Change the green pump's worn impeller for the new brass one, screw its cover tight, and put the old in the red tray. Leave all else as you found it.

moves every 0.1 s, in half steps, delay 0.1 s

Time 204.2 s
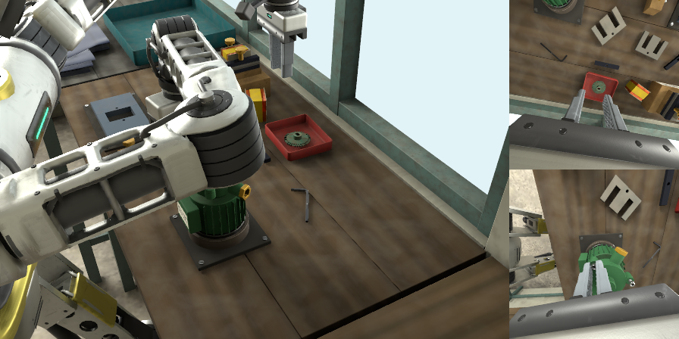C537 R470632432500600500587500550009e489575363 L511618483500600500457500590033e443563508

R501500502500618500500
R501500502500618500500
R501500502500618500500
R501500502500620500500
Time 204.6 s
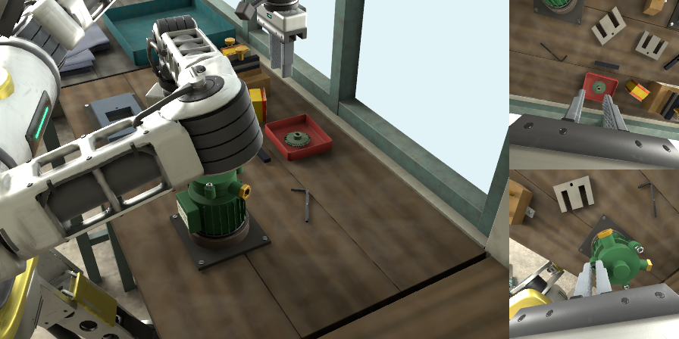C537 R470632432499600500594500465009e488571363 L511617483500600500457500590033e443563508

R500500500499620498500
R500500500499618498500
R500500500500618500500
R500500500500618500500
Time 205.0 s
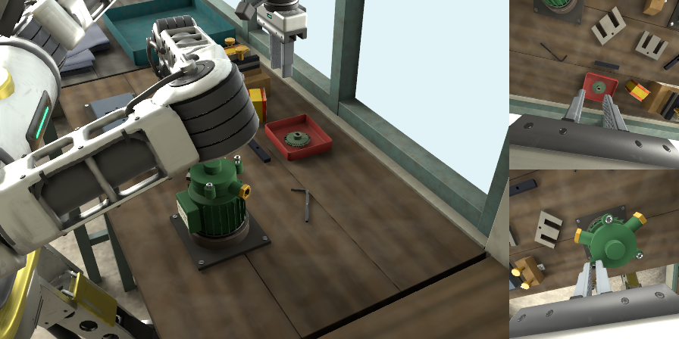C537 R470632432500600500532500405009e487567363 L511618483500600500457500590033e443563508

R500500500500618500500
R500500500500618500500
R500502500499618498500
R500502500499618498500
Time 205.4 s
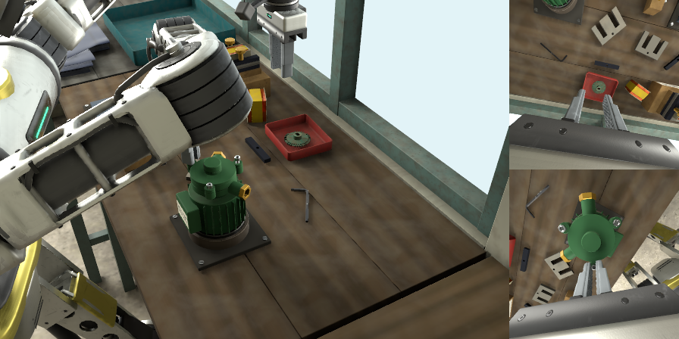C537 R470632432500600500447500415009e485562363 L511618483500600500457500590033e443563508

R500502500500610500500e482468506
R500500500501570502500
hold
hold
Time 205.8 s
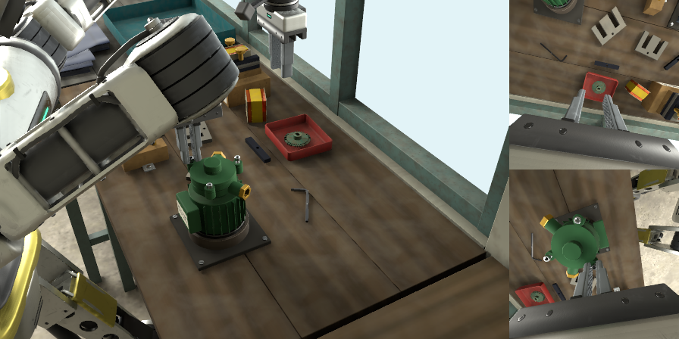C537 R470632432500600500407500464009e482556364 L511618483500600500457500590033e443563508

hold
R500500500500450500510
R500500500500402500506
R500500500500384500500
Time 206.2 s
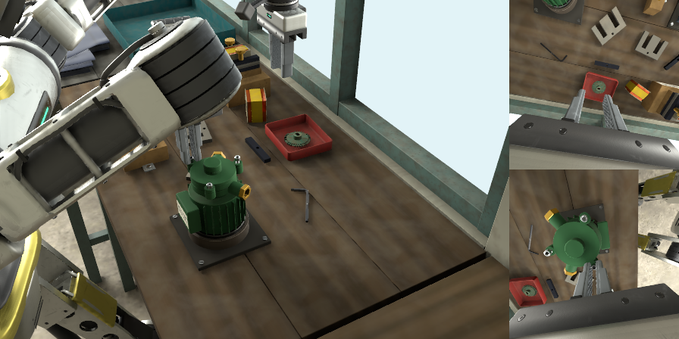C537 R470632432500600500419500442017e482557364 L511617483500600500457500590033e443563508

R501500502500382500500
R500502500500382500500
R500500500500382500500
R500500500500382500500
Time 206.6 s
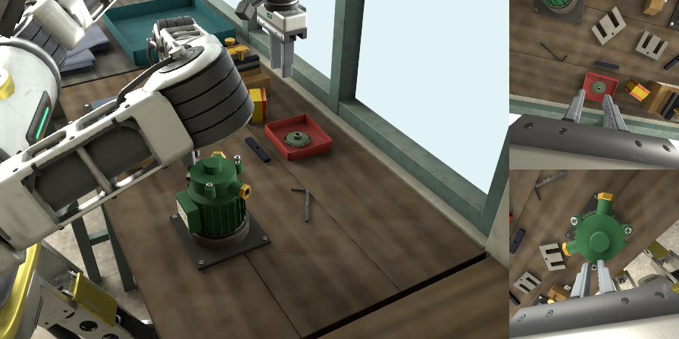C537 R470632432499600500492500400015e485563363 L511617483500600500457500590033e443563508

R500500500502382499500
R500500500502382499500
R500500500500382500500
R500500500500382500500
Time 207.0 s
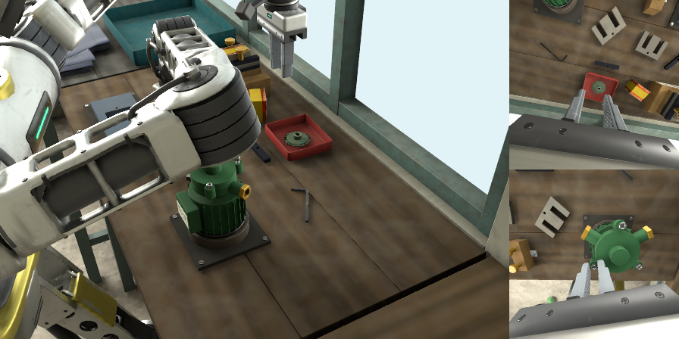C537 R470632432500600500572500431015e487568363 L511617483500600500457500590033e443563508

R500500500500382500500
R500502500500382500500
R500500500500382500500
R500500500500382500500
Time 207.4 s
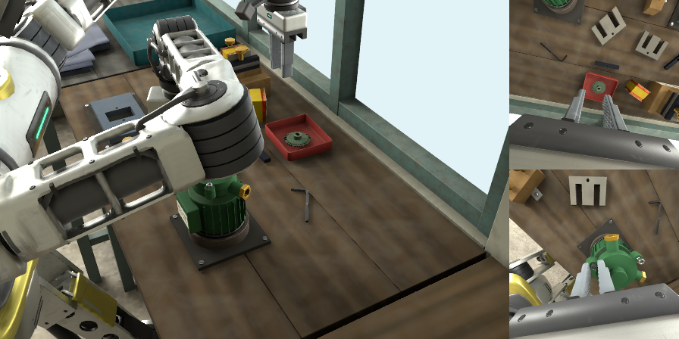C537 R470632432500600500599500512015e488572363 L511617483500600500457500590033e443563508

R500500500502380499500
R500500500500380500500
R500500500500382500500
R500500500500382500500
